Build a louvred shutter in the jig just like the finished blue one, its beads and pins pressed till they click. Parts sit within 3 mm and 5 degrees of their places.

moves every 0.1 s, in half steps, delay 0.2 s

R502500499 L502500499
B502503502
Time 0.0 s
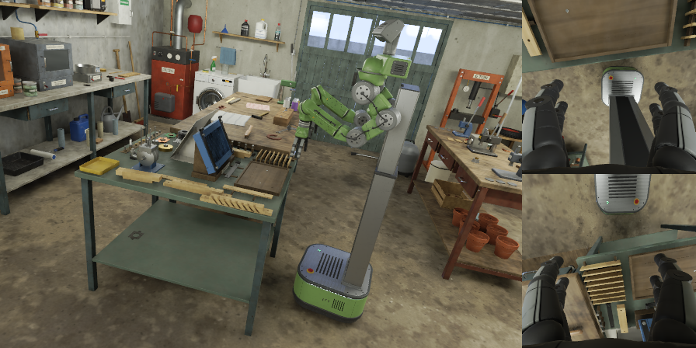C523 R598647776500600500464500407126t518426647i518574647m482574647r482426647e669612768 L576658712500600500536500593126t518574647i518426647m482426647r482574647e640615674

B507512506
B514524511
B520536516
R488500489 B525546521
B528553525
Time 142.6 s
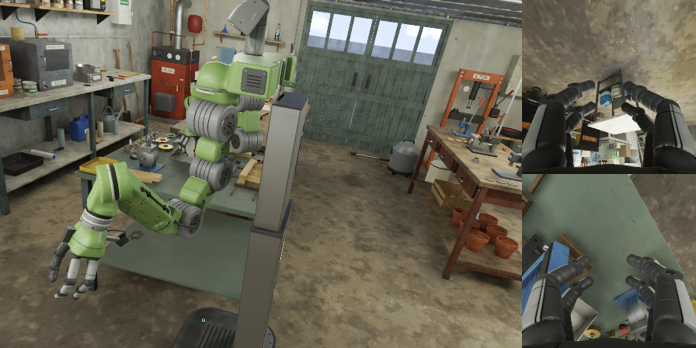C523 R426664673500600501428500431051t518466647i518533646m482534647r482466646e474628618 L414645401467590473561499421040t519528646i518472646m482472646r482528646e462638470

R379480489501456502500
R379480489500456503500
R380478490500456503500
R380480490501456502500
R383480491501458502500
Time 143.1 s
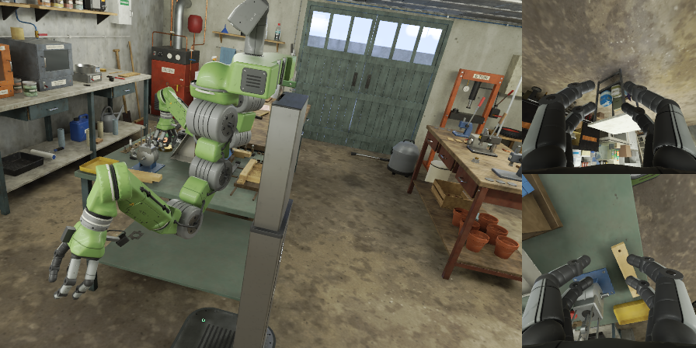C523 R395659670500600500460500409051t518466647i518533646m482534647r482466646e453619625 L414645401467590473561499421040t519528646i518472646m482472646r482528646e462638470

R392480489500462503500
R417484492501470504500
R444488494502480503500
R473494496502490503500
R493496501
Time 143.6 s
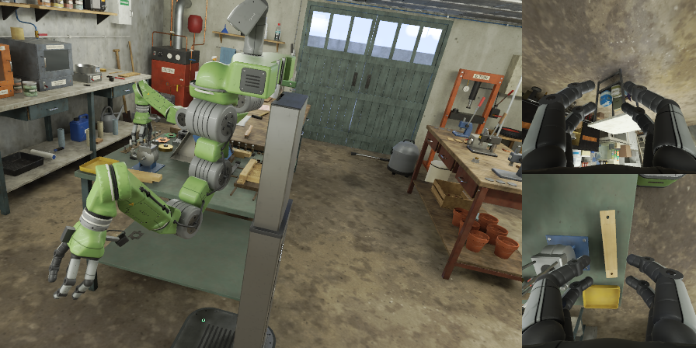C523 R370656668501600500488500401051t518466647i518533646m482534647r482466646e435606629 L414646401467590473561499421040t519528646i518472646m482472646r482528646e463638470

hold
hold
hold
R502508499e498506501 L500508500e498508501
R502522499e498522501 L502522499e500524500
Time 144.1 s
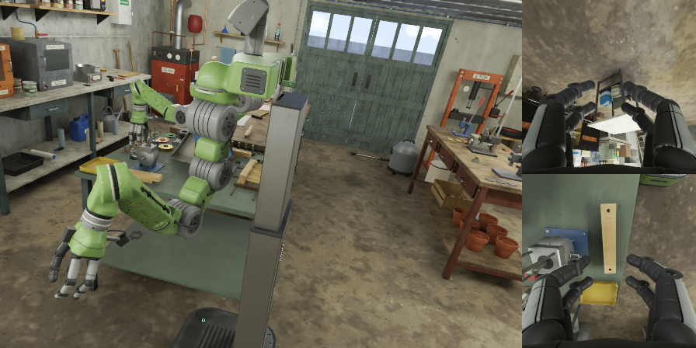C523 R369655668500600501490501401051t518466647i518533646m482534647r482466646e435606629 L414645401467590473561499421040t519528646i518472646m482472646r482528646e463638470

R503538498e498538501 L503538500e500538500
R503548500e498546501 L503550500e500548503
R503554500e498548501 L503554500e501552504
R503550500e498548501 L503552500e500550503
R503544500e498546501 L503544500e499546498
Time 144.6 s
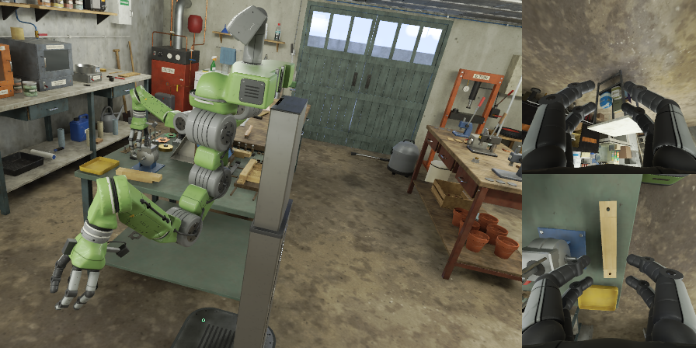C523 R369666668500600500490500401051t518466647i518533646m482534647r482466646e435615629 L414656401467590473561499421040t519528646i518472646m482472646r482528646e463648470

R503544500e498544501 L503544500e499546498
R503544500e498544501 L502544499e499546498
R503542500e498544501 L502542499e499544498
R503532500e497538502 L501532502e496538495
R502516499e497522502 L501516502e498524497
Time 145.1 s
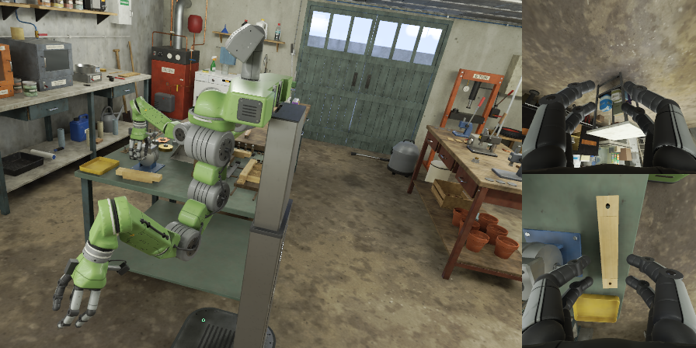C523 R369677668500600501490501401051t518466647i518533646m482534647r482466646e435625629 L414667401467590473561499421040t519528646i518472646m482472646r482528646e463658470

hold
hold
hold
hold
R503520500
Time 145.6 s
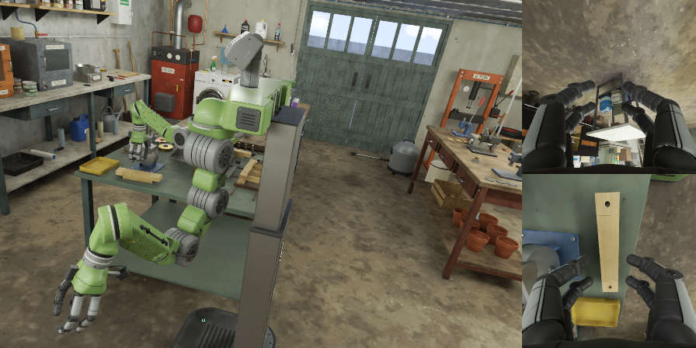C523 R369680668499600501489501401051t518466647i518533646m482534647r482466646e435630629 L414670401467590473561499421040t519528646i518472646m482472646r482528646e462663470

R503540500
R503556500499498498500
R503560500 L503500500
R503562500
R503560500
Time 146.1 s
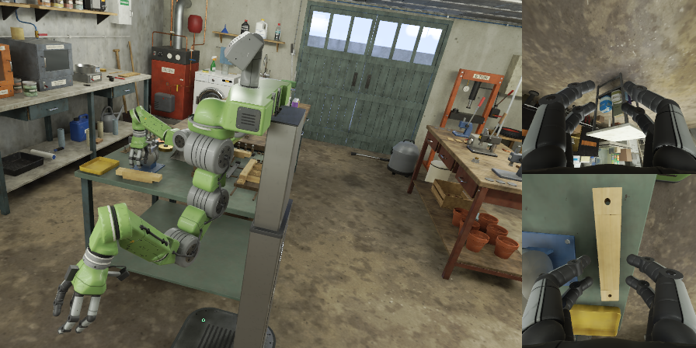C523 R369690668501600500491500400051t518466647i518533646m482534647r482466646e435634629 L414670401467590473561499421040t519528646i518472646m482472646r482528646e462663470

R503548500
R503536500
R502518499
hold
hold
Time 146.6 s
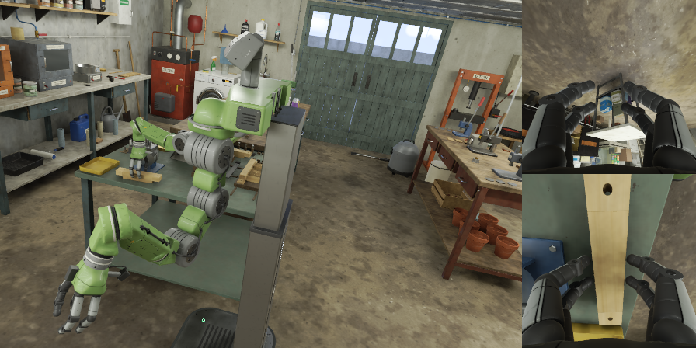C523 R369702668501600500490500400051t518466647i518533646m482534647r482466646e435637628 L414670401467590473561499421040t519528646i518472646m482472646r482528646e463663470

R503498500
Rt500503500i500497500m500497500r500503500
R503500500t500506500i500495500m500495500r500505500
Rm500495500
R503500500t500506500i500495500m500495500r500505500
Rt500506500i500495500m500495500r500505500
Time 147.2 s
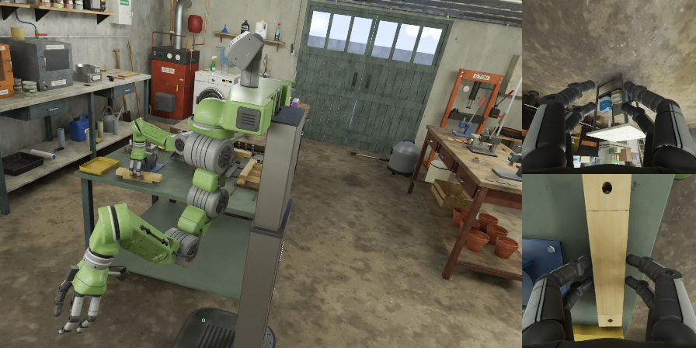C523 R369702668500600500490500400044t518470647i518530646m482531647r482469647e435637628 L414670401467590473561499421040t519528646i518472646m482472646r482528646e463663470

Rt500501500i500501500m500499500r500505500
Rt500515495i500479494m500479494r500520494
Rt500530487i500459481m500459481r500539482
R502496499t500540478i500446466m500446466r500552467
R502478499i500447467m500447467r500551468
R507454499
